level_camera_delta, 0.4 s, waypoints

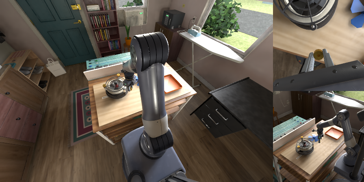R -52 595 493, 0 100 0, 53 1 85, 28. Base. Head -22 52. Camera 797, 0 79 62, 100 0 0

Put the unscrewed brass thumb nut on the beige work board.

R552561464499560499492 B501500500 E501499
